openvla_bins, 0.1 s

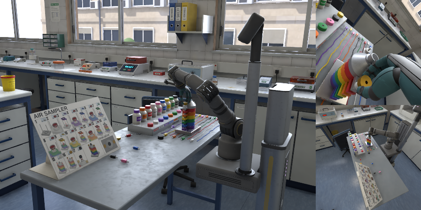R 161 -15 1793, -2 97 24, 75 -14 65, 21, tips 12 23 104, 19 55 105, 4 57 105. Base. Camera 606, 1 -97 -24

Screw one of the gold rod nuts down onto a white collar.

128 128 128 126 165 137 20 128 128 128 128 128 128 128 128 128 128 128 128
